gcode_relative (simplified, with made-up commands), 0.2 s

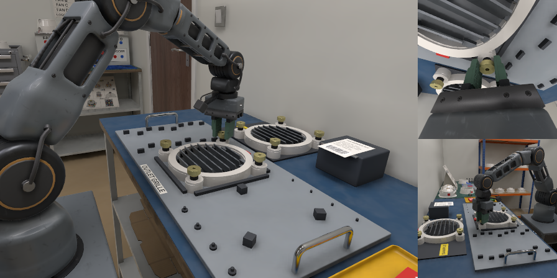R 535 183 862, 0 0 -100, -55 83 0, 26. Base. Camera 132 -475 1129, 45 82 -35, 88 -47 3

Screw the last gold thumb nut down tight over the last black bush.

G91 G1 X0.1 Y0.0 Z0.0 A0.0 B0.2 C-0.8 S41.5
